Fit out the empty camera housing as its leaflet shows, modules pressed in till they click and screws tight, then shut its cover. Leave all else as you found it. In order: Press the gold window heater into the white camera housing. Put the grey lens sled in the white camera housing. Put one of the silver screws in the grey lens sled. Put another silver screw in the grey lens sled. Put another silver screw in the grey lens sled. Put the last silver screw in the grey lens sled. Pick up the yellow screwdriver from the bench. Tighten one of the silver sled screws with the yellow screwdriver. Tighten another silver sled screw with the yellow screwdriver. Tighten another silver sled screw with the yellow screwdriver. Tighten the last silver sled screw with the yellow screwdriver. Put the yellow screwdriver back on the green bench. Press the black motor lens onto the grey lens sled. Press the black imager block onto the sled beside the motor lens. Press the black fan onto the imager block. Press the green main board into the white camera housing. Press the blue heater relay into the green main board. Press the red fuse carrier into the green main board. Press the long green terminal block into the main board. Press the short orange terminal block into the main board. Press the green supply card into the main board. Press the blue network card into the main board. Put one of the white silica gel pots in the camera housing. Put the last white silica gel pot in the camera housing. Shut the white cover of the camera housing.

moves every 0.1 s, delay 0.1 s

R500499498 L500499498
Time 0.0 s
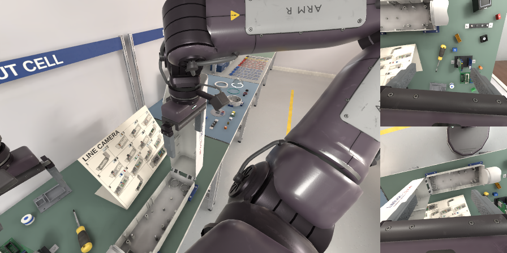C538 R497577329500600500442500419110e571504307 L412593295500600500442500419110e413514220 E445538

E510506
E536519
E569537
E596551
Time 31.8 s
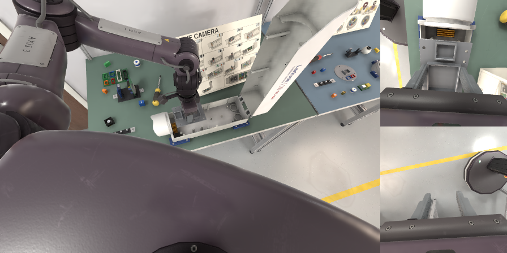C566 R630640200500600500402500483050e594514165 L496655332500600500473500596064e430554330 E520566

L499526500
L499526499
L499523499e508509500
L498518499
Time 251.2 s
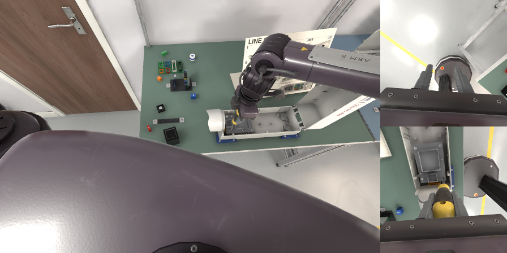C566 R545642321500600500496500400031e599547278 L378639293500600499577500564043e381528232 E520566

R501503500500553500500e499501500
R502503500500550500500e498498502
R502503499500532500500
R501503498500513500500
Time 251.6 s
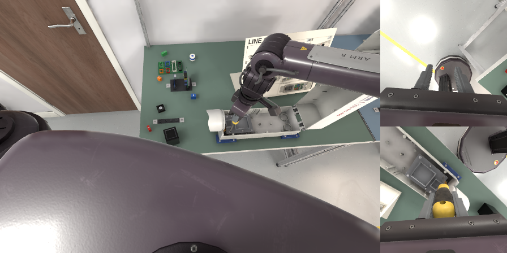C566 R546642322500600500432500427031e599546279 L378639293500600499577500564043e380528232 E520566

hold
hold
R500501498500497500500e498493502 L512496502499499499500
R500498498500493500500e495485503 L525493506499498497503
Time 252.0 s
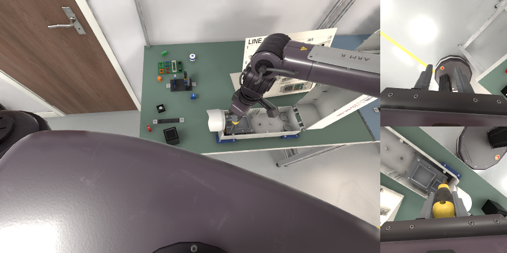C566 R546642322500600500429500429031e599546279 L379639293500600499576500564043e380528232 E520566

R500490498500495500500 L537489511498497496500
R500480499500498500500 L547486514497497495500
R500469499e498474498 L553485514496496494500
R499460499501499501500e498465495 L555485515496496493500
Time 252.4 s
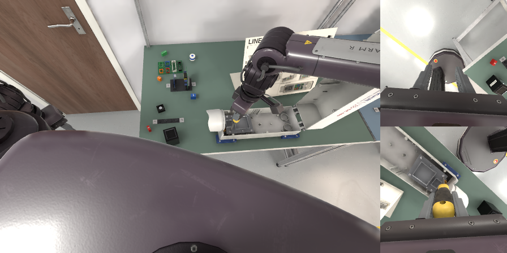C566 R545636321500600500434500425031e598540278 L397634298507600495574498568046e378530236 E520566

R495454501503498503500 L556484516496496493500e492506538
R492454503505497506500 L556484516495495493500e494502544
R492464506509494510500 L557484515495495493503
R491477507513490515500 L558484516496496493500
